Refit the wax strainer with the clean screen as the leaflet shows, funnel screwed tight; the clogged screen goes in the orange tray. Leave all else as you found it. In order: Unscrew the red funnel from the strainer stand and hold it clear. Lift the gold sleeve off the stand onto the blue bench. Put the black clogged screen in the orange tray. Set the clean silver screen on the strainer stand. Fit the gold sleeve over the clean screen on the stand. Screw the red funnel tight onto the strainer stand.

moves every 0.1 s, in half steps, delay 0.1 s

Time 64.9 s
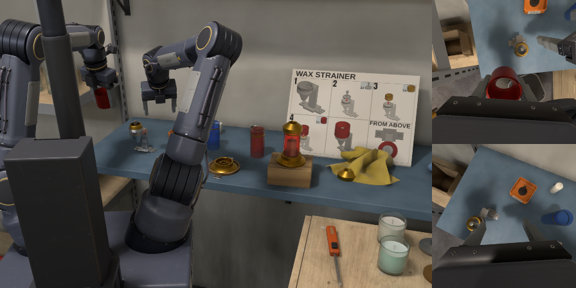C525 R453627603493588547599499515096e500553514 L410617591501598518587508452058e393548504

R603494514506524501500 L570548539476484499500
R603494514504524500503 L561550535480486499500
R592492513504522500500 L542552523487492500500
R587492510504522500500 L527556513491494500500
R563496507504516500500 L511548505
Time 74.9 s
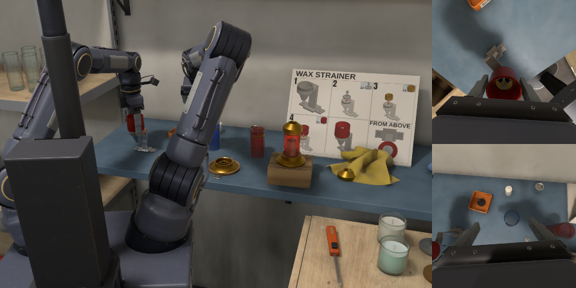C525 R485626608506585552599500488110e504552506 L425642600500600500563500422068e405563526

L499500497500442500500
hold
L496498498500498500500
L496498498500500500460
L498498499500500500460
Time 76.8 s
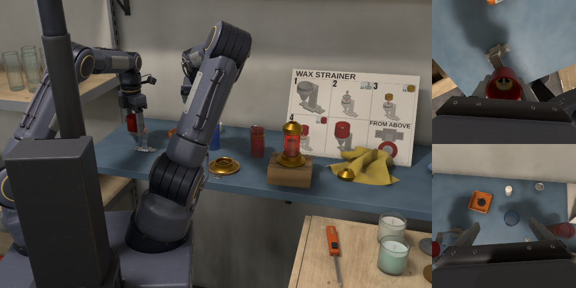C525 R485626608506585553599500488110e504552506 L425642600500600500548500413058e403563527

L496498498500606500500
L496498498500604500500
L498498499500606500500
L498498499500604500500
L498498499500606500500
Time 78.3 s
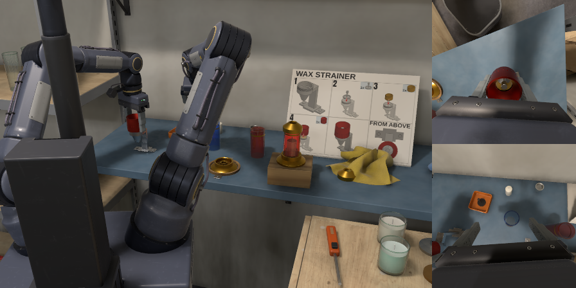C525 R485626608506585553599500488110e504552506 L426642600500600500441500581058e382564538

L500498496499604502500
L498498495500604500500
L498498495500604500500
L497498496500604500500
L497498496500604500500
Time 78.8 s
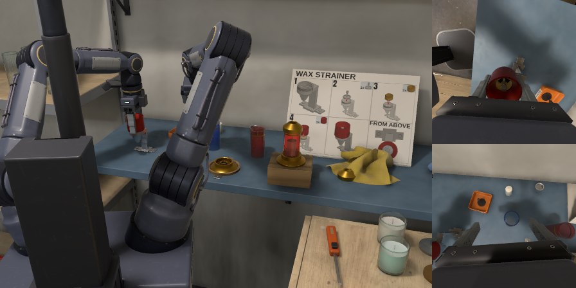C525 R485626608506585553599500488110e504552506 L426642600500600500536500593058e376566541

L497498496500606500500
L497498496500604500500
L496498496500606500500
L496498496500604500500
L496498496500604500500
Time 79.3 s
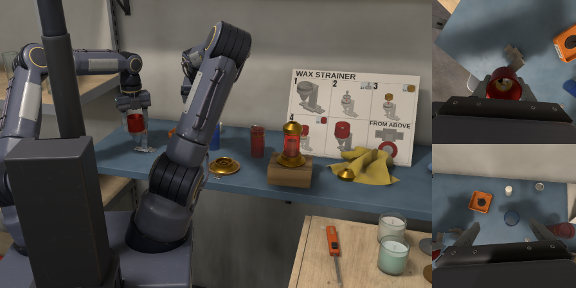C525 R485626608506585552599500488110e504552506 L425642600500600500598500519058e371570544

L495498497500604500500
L495498497500606500500
L495498497500598500510
L496498498500562500500
hold
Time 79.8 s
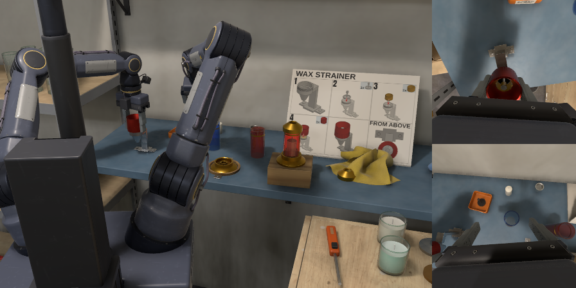C525 R485626608506585553599500488110e504552506 L425642600500600500579500438063e367573547

hold
L499498497500492500500
L499498497500454500500
L502498496500414500500
L502500496500398500500
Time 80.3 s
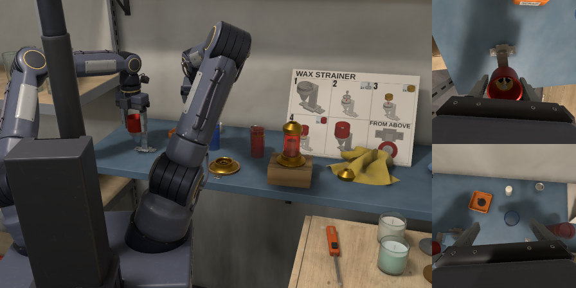C525 R485626608506585552599500488110e504552506 L425642600500600500591500458068e368572547

L501498498500392500500
L499498497500394500500
L501498498502394501500
L501500498502392501500
L500498500500392500500
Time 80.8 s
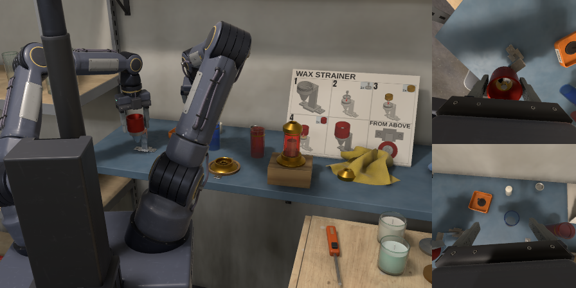C525 R485626608506585553599500488110e504552506 L426642600500600500577500564068e374568543

L500498500500394500500
L500498500500394500500
L498498499500392500500
L498498499500394500500
L498498499500394500500
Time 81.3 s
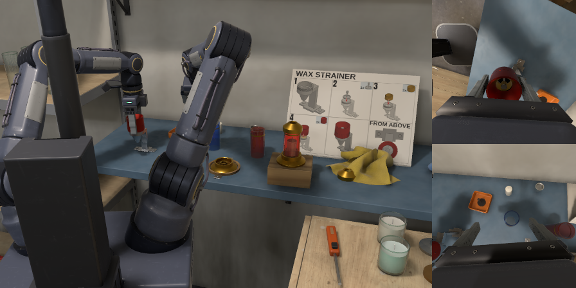C525 R485626608506585552599500488110e504552506 L426642600500600500487500599068e379565540

L497498501500392500500
L497498501502394501500
L498500499502394501500
L496500498500392500500
L496498498500392500500
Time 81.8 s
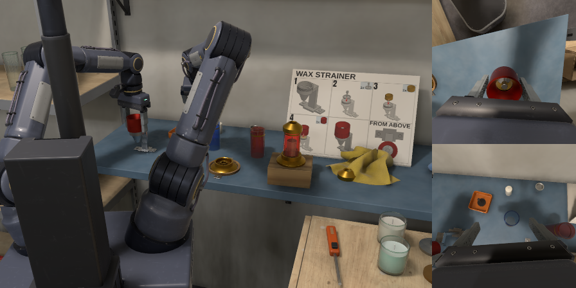C525 R485626608506585553599500488110e504552506 L426642601500600500408500540068e385563536

L496498498500394500500
L496498498501394498500e528496485
L495498497501392498500
L497498496500394500500
L497500496500396500500
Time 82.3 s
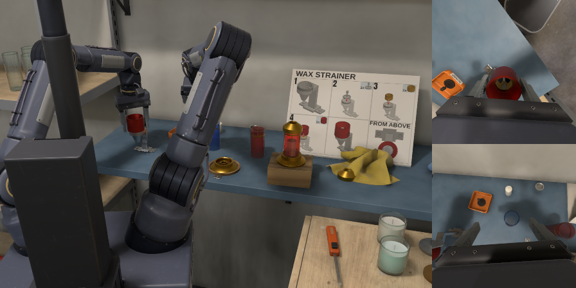C525 R485626608506585553599500488110e504552506 L425642601500600500419500442068e392562532

L497500496500394500500
L496498496500394500500
L498498495500394500500
L498500495500392500500
L497500496500394500500
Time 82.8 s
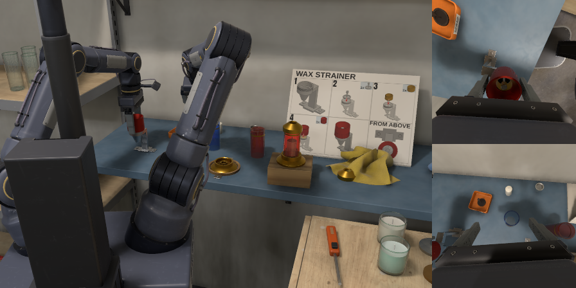C525 R485626608506585553599500488110e504552506 L425642600500600500508500400068e399562529

L499498497500394500500
L500498496500394500500
L500498496500394500500
L499498497500402500500
L499498497502438501500
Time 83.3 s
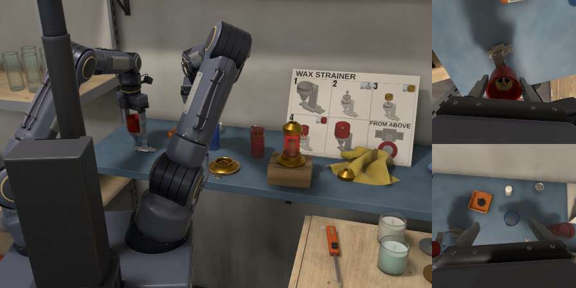C525 R485626608506585552599500488110e504552506 L425642600500600500588500452068e407564526

L499500497502478501500
hold
L496498498500500500460
L496498498500500500460
L498498499500502500460
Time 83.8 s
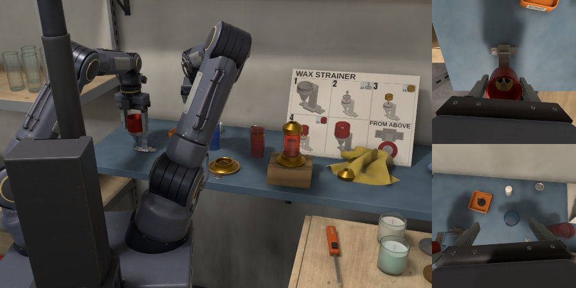C525 R485626608506585553599500488110e504552506 L425642600500600500592500461059e408564525

L498498499500502500460
L498498499500500500490
L499498497500500500490
L499498497500500500490
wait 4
L496498498500546500500
L496498498500592500500
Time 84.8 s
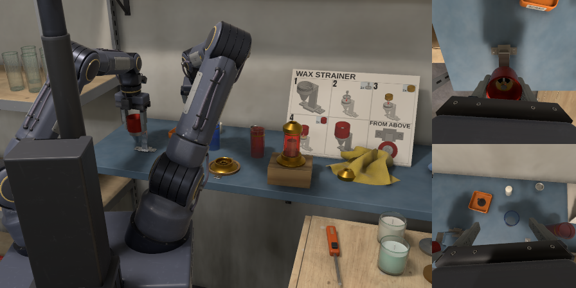C525 R485626608506585553599500488110e504552506 L425642600500600500590500456059e407564525

L496498500500606500500
L497498501500610500500
L497498501500610500500
L498498499500610500500
L498498499500608500500
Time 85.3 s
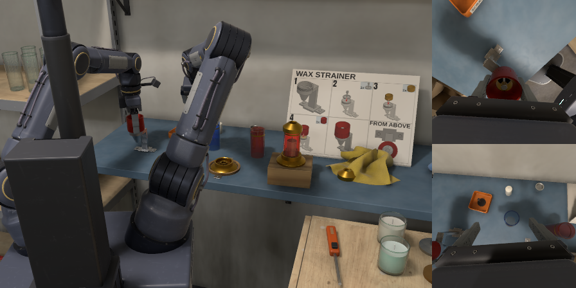C525 R485626608506585553599500488110e504552506 L425642600500600500519500402059e400562528

L498498499500610500500
L500498500500608500500
L500498500498608499500
L501498498498610499500
L501498498498610499500
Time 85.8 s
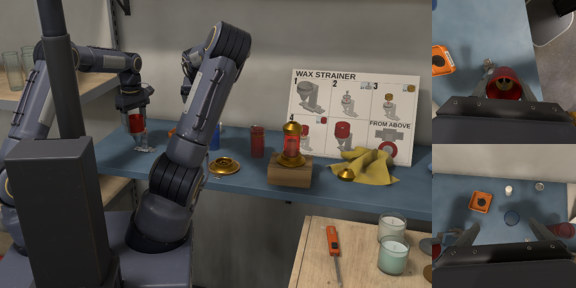C525 R485626608506585553599500488110e504552506 L425642601500600501419500441059e391562533

L499498497500610500500
L499498497500608500500
L500498496500608500500
L500498496499610502500
L500498496499610502500
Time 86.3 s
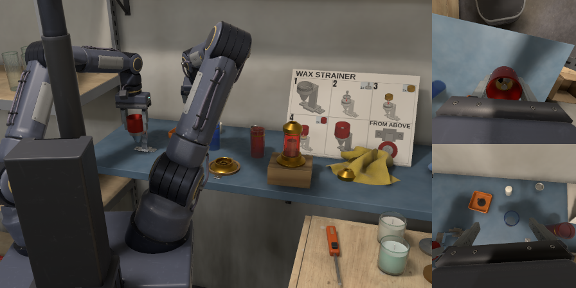C525 R485626608506585552599500488110e504552506 L426643601500600500409500541058e384563537

L498498495499608502500
L498498495500608500500
L498498495500610500500
L498498495500610500500
L497498496500608500500
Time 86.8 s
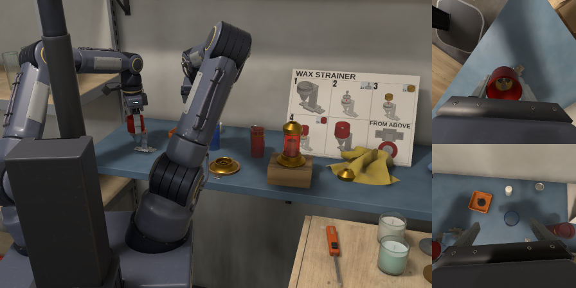C525 R485626608506585553599500488110e504552506 L426643600500600500490500599058e378566540

L496498496500608500500
L496498496500608500500
L496498496500606500500
L495498497500610500500
L495498497500610500500
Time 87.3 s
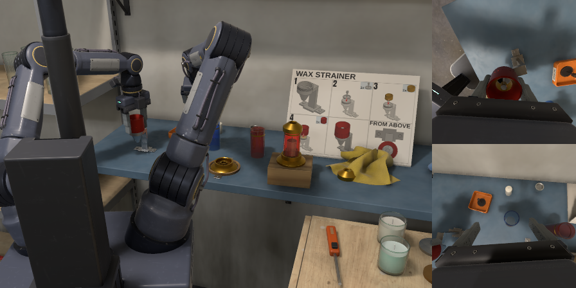C525 R485626608506585553599500488110e504552506 L426643600500600500580500560058e373569543

L495498497500606500500
L496496498500584500500
L496496498500560500500
L496496498500544500500
L496496498500536500500
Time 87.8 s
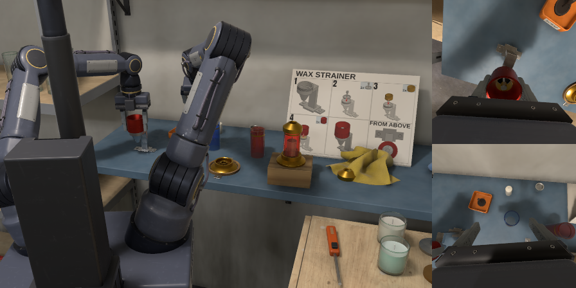C525 R485626608506585553599500488110e504552506 L425643599500600500599500485058e369571546

L496496498500530500500
L496496498500526500500
L496496498500522500500
L496496498500518500500
L496496498500516500500
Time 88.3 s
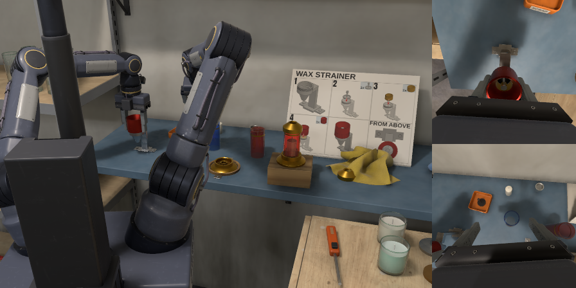C525 R485626608506585553599500488110e504552506 L425643599500600500593500464059e368572546

L499498497500500500500
L497498496
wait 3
L497498496500496500513
hold
hold
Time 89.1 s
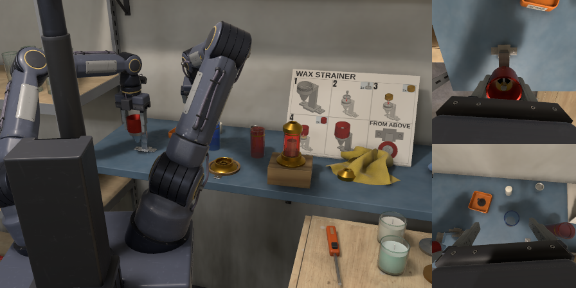C525 R485626608506585552599500488110e504552506 L425643600500600500592500461059e368572547

hold
L498500499500498500511
L500492500
L499480497500498500509
L499460497
